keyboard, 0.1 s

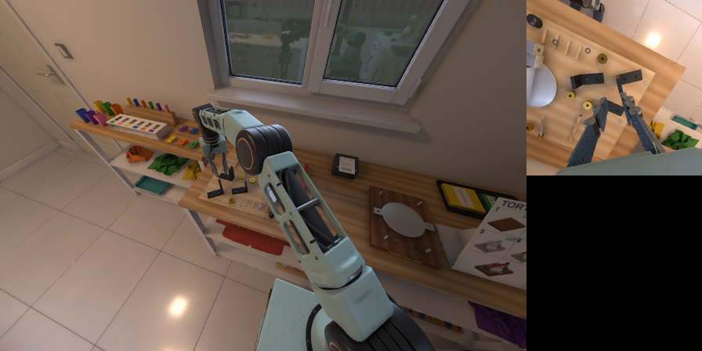R -197 596 553, 1 100 -1, -93 1 -37, 30. Base. Camera 730, 0 75 66, 100 0 0

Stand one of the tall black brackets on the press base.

> a1 s4
